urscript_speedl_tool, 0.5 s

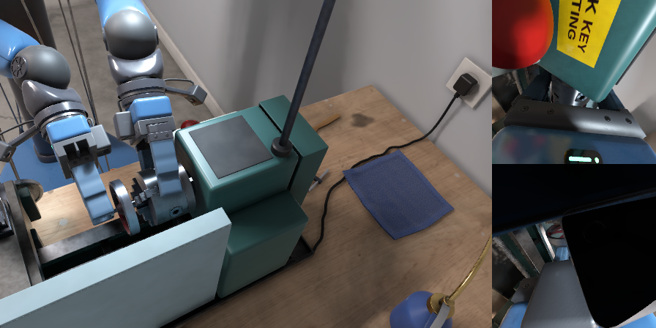R -127 483 284, 50 35 -80, 17 -94 -30, 22. L -51 482 329, 29 56 -77, 29 -82 -49, 81. Camera 682, 11 78 62, 99 -14 0

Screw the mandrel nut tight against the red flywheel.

speedl(in_tool([0.002, -0.002, -0.001, -0.23, 0.00, -0.02]), a=5) # right
rq_move(195) # right
speedl(in_tool([0.000, 0.000, 0.000, 0.00, 0.00, 0.00]), a=5) # left
rq_move(60) # left
